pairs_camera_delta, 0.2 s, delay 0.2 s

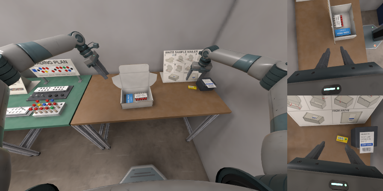R 423 -142 821, 3 49 87, 99 9 -8, 88. L -276 -150 709, 38 61 70, 12 72 -69, 44. Base. Head -4 47. Camera 645, 0 -67 -74

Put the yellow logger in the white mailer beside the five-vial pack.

R: position x=+42 y=+24 z=+57 rotation rx=+0.9 ry=+1.0 rz=+0.4 | L: position x=+1 y=+0 z=+0 rotation rx=+0.0 ry=+0.1 rz=+0.0 | base forward=+0 left=+0 turn_left=+0.0
